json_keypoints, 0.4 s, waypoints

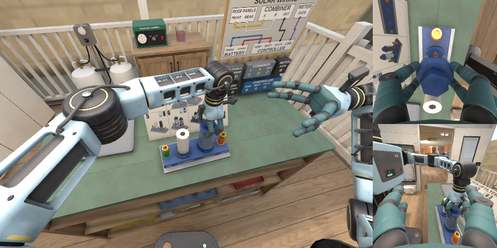R 391 -264 1235, -9 99 -7, 99 9 6, 112, tips 19 -66 131, 19 66 131, -19 66 131, -19 -66 131. L 490 -103 1042, 1 0 -100, -96 -29 -1, 56, tips 19 36 131, 19 -36 131, -19 -36 131, -19 36 131. Base. Camera 131 -5 1486, 65 -2 -76, -3 -100 0
{"right": {"points": [401.5, -383.2, 1243.1, 325.4, -270.1, 1231.1, 456.4, -257.9, 1238.7], "thumb": [18.6, -65.9, 131.1], "index": [18.6, 65.7, 131.2], "middle": [-18.6, 65.7, 131.2], "ring": [-18.6, -65.7, 131.2]}, "left": {"points": [489.5, -102.5, 1161.5, 454.1, -113.6, 1041.3, 526.6, -92.0, 1041.7], "thumb": [18.8, 35.9, 130.9], "index": [18.6, -36.0, 131.1], "middle": [-18.6, -35.7, 131.2], "ring": [-18.6, 36.0, 131.0]}, "base": [0.0, 0.0, 0.000]}

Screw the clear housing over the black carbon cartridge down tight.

{"right": {"points": [401.5, -383.2, 1243.2, 325.4, -270.1, 1231.0, 456.3, -257.9, 1238.7], "thumb": [18.6, -65.8, 131.2]}, "left": {"points": [489.8, -102.0, 1161.7, 470.7, -83.9, 1041.3, 511.1, -122.4, 1042.1], "thumb": [18.5, 24.9, 129.4], "index": [18.6, -19.1, 128.2], "middle": [-18.6, -18.8, 128.4], "ring": [-18.6, 20.1, 128.2]}}
